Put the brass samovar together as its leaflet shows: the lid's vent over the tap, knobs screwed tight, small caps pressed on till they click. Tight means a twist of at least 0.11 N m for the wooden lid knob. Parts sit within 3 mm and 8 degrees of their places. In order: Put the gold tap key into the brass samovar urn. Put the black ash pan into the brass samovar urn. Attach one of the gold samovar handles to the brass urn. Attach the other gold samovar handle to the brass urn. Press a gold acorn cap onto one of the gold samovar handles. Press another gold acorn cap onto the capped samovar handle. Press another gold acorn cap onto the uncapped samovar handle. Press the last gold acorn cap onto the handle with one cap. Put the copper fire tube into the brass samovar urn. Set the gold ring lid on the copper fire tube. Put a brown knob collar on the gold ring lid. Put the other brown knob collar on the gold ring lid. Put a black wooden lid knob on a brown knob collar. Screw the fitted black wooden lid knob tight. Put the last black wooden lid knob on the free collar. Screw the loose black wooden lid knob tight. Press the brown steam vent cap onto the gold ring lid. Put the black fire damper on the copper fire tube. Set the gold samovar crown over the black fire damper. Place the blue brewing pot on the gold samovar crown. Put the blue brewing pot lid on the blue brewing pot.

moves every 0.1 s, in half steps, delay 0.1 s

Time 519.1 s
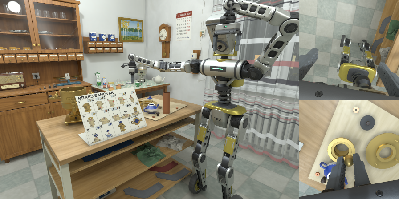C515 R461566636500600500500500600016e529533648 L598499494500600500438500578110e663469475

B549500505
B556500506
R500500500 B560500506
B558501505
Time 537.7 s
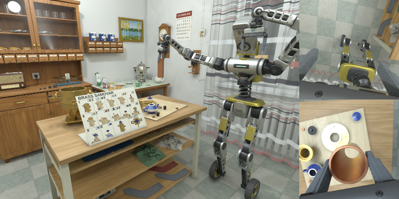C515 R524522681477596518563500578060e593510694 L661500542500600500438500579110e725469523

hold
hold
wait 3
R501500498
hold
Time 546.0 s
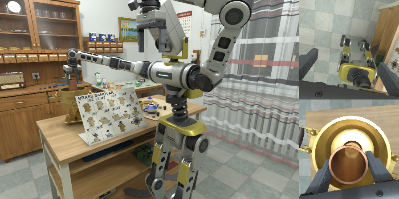C515 R357554572478596519564500577060e437520578 L500500420500600500440500580110e565469399

R502510501
R503510499
R501510498
R500508500
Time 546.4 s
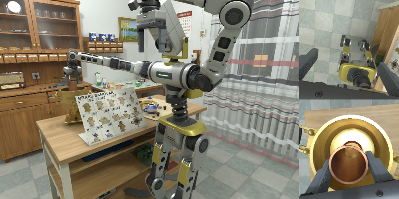C515 R357557572478596519564500577060e438521579 L500500420500600500440500580110e565469399

R500506500
hold
hold
hold
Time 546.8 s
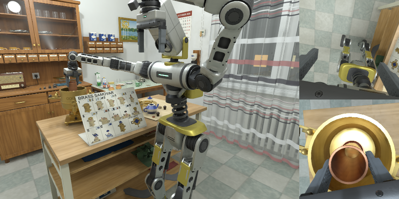C515 R357559572478596519564500577060e438521579 L500500420500600500440500580110e565469399

R502500501500500500516
hold
hold
R500500500
R500490500
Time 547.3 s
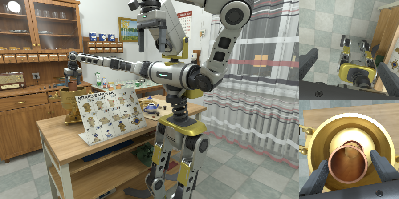C515 R357559572478596519564500577076e438521579 L501500420500600500440500580110e565469399

R500474500
R500450500
R502428501
R506420507498492499500
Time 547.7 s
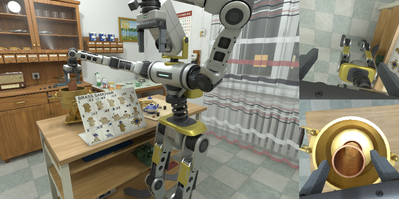C515 R357552572478596519564500577076e437520578 L500500420500600500440500580110e565469399

R513432516499480497500e505474498
R515456520498460495528
R515482515495438491500
R512504512496426489500
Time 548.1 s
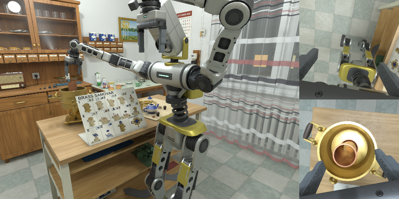C515 R360539575477597512546500589104e437515577 L501500420500600500440500580110e565469399

R511512509498420488500
R514518513501420487500
R516522513501420487500
R517526516501420487500
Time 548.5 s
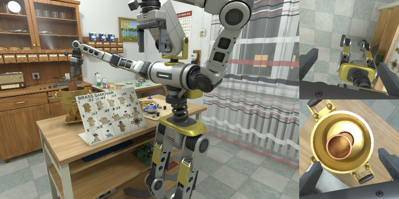C515 R363542578483599499491500600104e438516578 L500500420500600500440500580110e565469399

R518530519505420489500
R519534521507420490500
R520536524508420491500
R518536523508424492500
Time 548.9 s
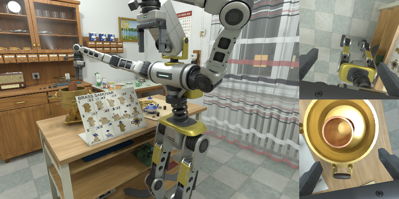C515 R366549582494600495437500578104e438517578 L500500420500600500440500580110e565469399

R517534521509432493500e508506512
R514526517509444495500
R510518513505460498500
R506512507503476499500
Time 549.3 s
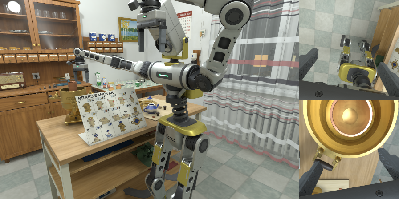C515 R370555586499600499409500542104e439519580 L500500420500600500440500580110e565469399

hold
R500500500500498500500
hold
hold
B497500500
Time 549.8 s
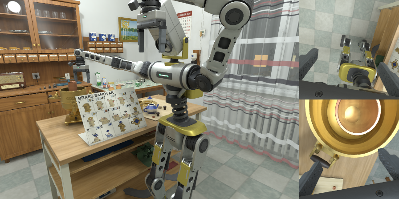C515 R370556586500600500406500535104e440520581 L500500420500600500440500580110e565469399

B489500500
B478500501
R503498503500500500500 B466500502
B455500502
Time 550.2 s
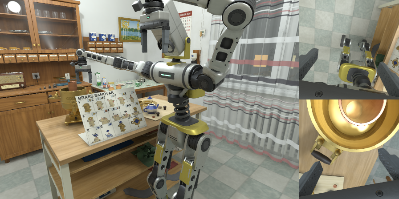C515 R375556590500600500406500535104e443520584 L505500423501600500440500580110e568469402

B446500502
B440500502
B436500503
B434500503
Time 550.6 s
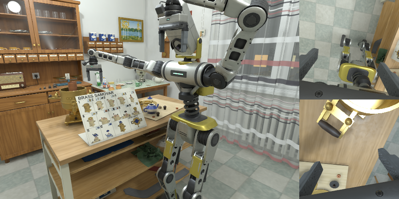C515 R393556603500600500406500534104e460520596 L524500437500600500439500579110e586469415

B433500503
B435500502
B439500502
B446499502
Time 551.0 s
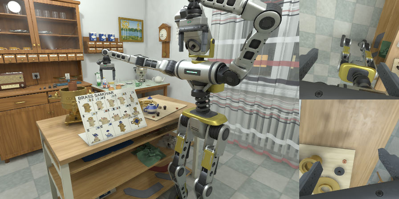C515 R415556619500600500406500533104e481520612 L548499455500600500439500579110e609469432

B454499502
B464500502
B475500501
B487500501
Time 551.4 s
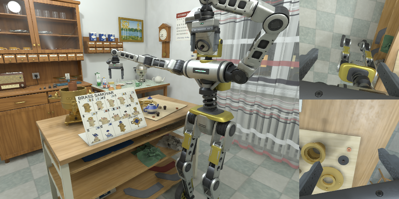C515 R429556630500600500406500533104e497520625 L563499466500600500438500579110e626469445

B494500500
B490500500
B479500499
B466500499
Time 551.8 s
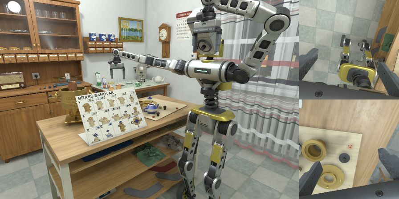C515 R431556632500600500405500533104e500520628 L565500468501600500438500578110e630469448

B455500499
B447500500
B440500499
R502500501 B435500499
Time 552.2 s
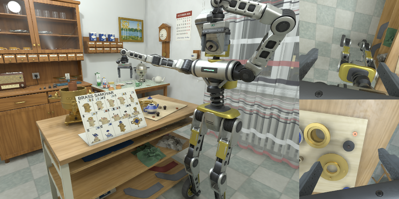C515 R447556645500600500406500533104e514520639 L581500481500600500438500579110e643469459

B433500499
B433500499
B434500499
B438500499
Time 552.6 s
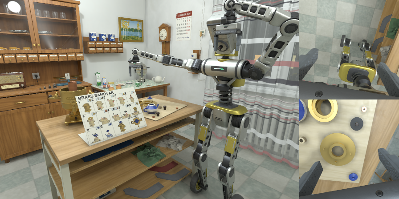C515 R470556663500600500406500533104e537520656 L603500499500600500439500579110e665469477

B443500499
B451501499
B460501499
B471500499
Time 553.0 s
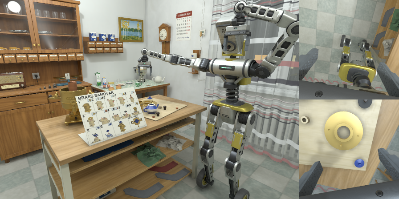C515 R489556678500600500406500534104e556520672 L621499513500600500439500579110e684469492

B482499500
hold
hold
hold
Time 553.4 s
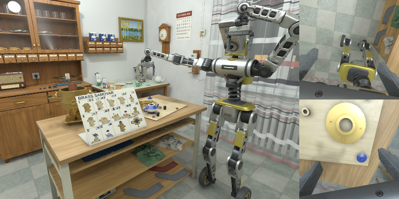C515 R494556682500600500406500534104e563520678 L626499517500600500439500579110e691469497

hold
hold
hold
hold
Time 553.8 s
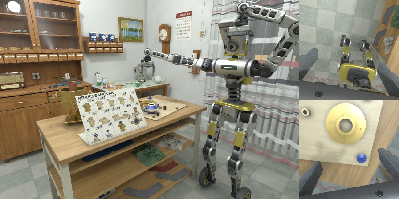C515 R494556682500600500406500534104e563520677 L626500517500600500439500579110e690469497

R500518500
R502538501
R498564499
R495584496
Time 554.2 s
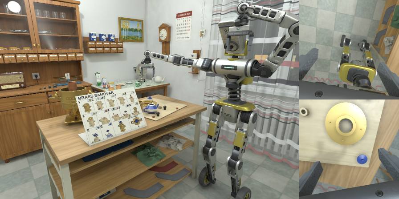C515 R494561682500600500406500533104e564522678 L626500517500600500439500579110e691469497

R494600493
R492608492
R497610497
R504610502
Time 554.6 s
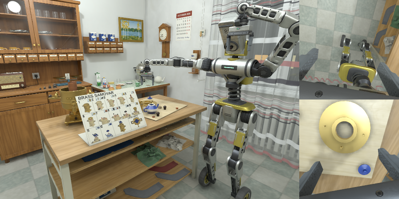C515 R492583680500600500406500533104e565526680 L626500517500600500439500579110e691469497

R511600509500498500500
R516584513
R515562511
R508542506
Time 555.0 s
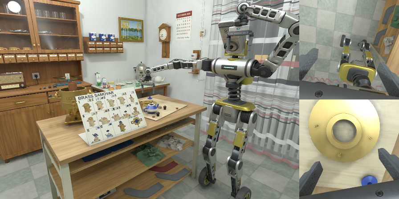C515 R495603682501600500405500533104e564530679 L626500517500600500439500579110e691469497

R504520502
hold
R500500500
hold
R498502499
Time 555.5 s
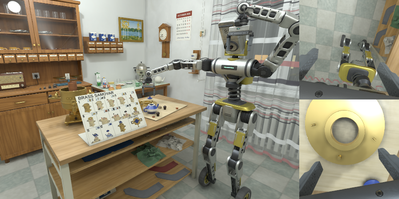C515 R496607683500600500405500533104e564531680 L626500517500600500439500579110e691469497

R496508489
R493518475
R488530462e480500476
R485540454
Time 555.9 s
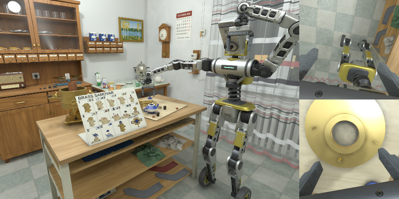C515 R495609680500600500405500533104e563531678 L626500517500600500439500579110e691469497

R487544464
R495550482
R498542495
R499532497
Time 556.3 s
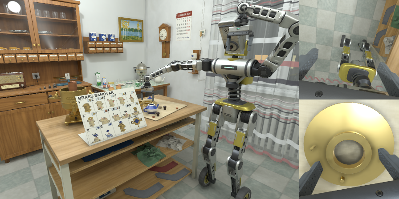C515 R493618674500600500405500533104e558534671 L626500517500600500439500579110e691469497

R498518499
hold
R500502500
hold
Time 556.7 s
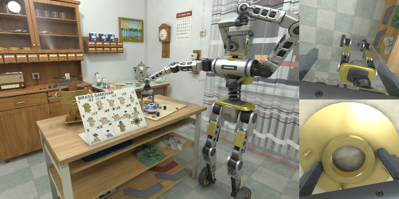C515 R492623673500600500405500533104e557536669 L626500517500600500439500579110e691469497

R500500500500500500460
R500500500500500500460
R500500500500502500460
R500500500500502500490
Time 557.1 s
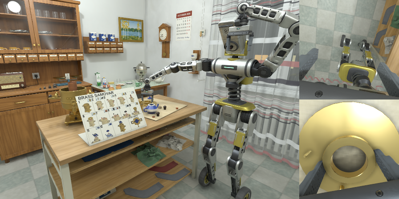C515 R492623673500600500405500533089e557536669 L626500517500600500439500579110e691469497

R500500500500500500490
R500500500500500500490
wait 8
R500482500
R498462499
R498432499
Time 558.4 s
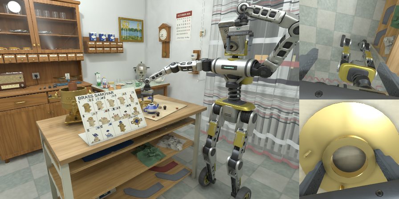C515 R492622673501600500406500533089e557536669 L626500517500600500439500579110e691469497

R501408494499506502500
R499396487499536502500
R500396480500568500500
R500398476500584500500
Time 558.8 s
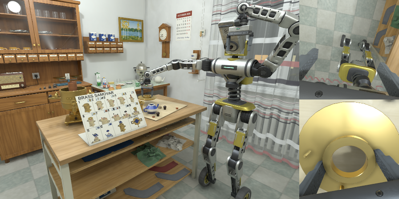C515 R492605672500600500410500543089e562530676 L626500517500600500439500579110e691469497

R499398473500588500500
R499398471498590499500e501478498
R499400471498590499500e495474491
R499400471500588500500
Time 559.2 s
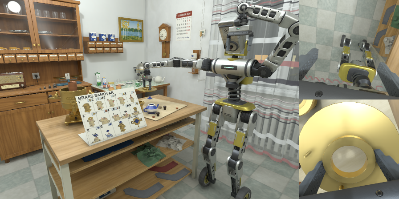C515 R492584667500600500453500588089e563526678 L626499517500600500439500579110e691469497

R499400471500588500500
R500398470500588500500
R499400471500588500500
R499406473499582502500
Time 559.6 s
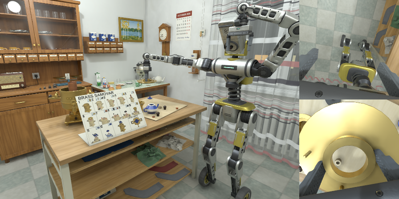C515 R492560660500600500524500597089e560519674 L626500517500600500439500579110e691469497

R499418478499572502500e489464476
R501438483500554500500e492466477
R501456487500536500500
R501478494500518500500
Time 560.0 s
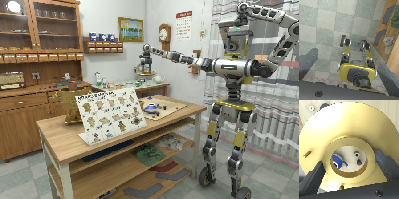C515 R492545656500600500566500575089e559513669 L626500517500600500439500579110e691469497

R501490498500506500500
hold
hold
B501500500
B504500500
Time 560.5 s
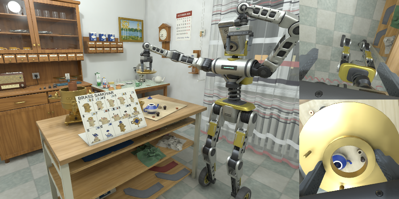C515 R492543655500600500570500572089e558512669 L626500517500600500439500579110e691469497

B509500500
B516500500
B524500500
B530500500
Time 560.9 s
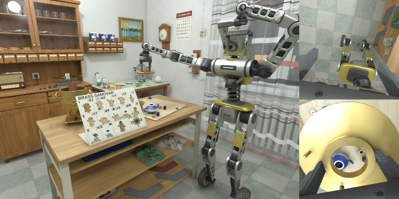C515 R489543653500600500570500572089e556512667 L623499515500600500439500579110e688469495

B536500501
B542500501
B548500500
B553500500
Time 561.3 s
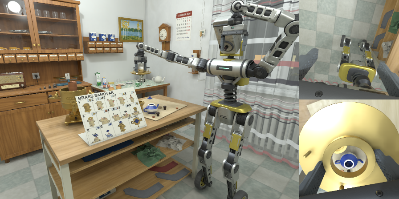C515 R475543642500600500570500572089e540512654 L610499504500600500439500579110e672469482

B558500501
B562500501
B565500500
B568500500
